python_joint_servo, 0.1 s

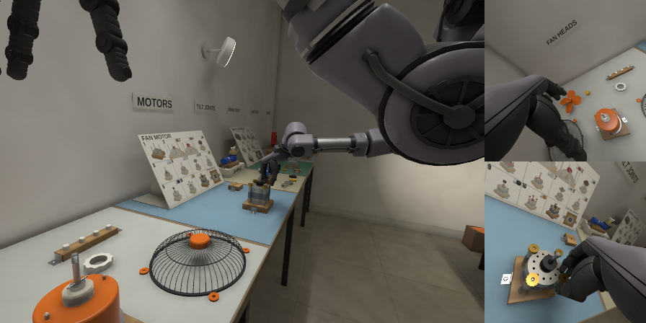R joints -6 35 91 5 -61 54, 434 -551 105, 0 -1 -100, 71 -70 0, 19, tips 15 30 125, 22 64 125, 5 64 125, -11 41 63, -27 38 58. L joints 40 -20 98 -20 -101 -3, 602 157 394, 0 0 -100, -100 0 0, 96, tips 15 12 123, 26 -105 124, 5 -106 125, -16 -106 122, -40 -102 103. Torso joints 605. Base. Camera 406 342 360, 15 -97 -20, -99 -16 5
right.servo_j([-0.100, 0.603, 1.582, 0.085, -1.057, 0.945])
right.gripper.move(0.019)
right.move_thumb(0.015, 0.030, 0.125)
right.move_index(0.022, 0.064, 0.125)
right.move_middle(0.005, 0.064, 0.125)
right.move_ring(-0.011, 0.041, 0.063)
right.move_little(-0.027, 0.038, 0.058)
left.servo_j([0.705, -0.349, 1.712, -0.354, -1.764, -0.048])
left.gripper.move(0.096)
left.move_thumb(0.015, 0.012, 0.123)
left.move_index(0.026, -0.105, 0.124)
left.move_middle(0.005, -0.106, 0.125)
left.move_ring(-0.016, -0.106, 0.122)
left.move_little(-0.040, -0.102, 0.103)
torso.move(0.605)
base.move(0.000, 0.000, 0.000)

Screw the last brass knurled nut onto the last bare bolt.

right.servo_j([-0.180, 0.729, 1.611, 0.381, -0.845, 0.576])
right.gripper.move(0.011)
right.move_thumb(0.015, 0.034, 0.125)
right.move_index(0.022, 0.060, 0.125)
right.move_middle(0.005, 0.060, 0.125)
right.move_ring(-0.012, 0.040, 0.066)
right.move_little(-0.027, 0.038, 0.059)
left.servo_j([0.706, -0.348, 1.712, -0.355, -1.763, -0.049])
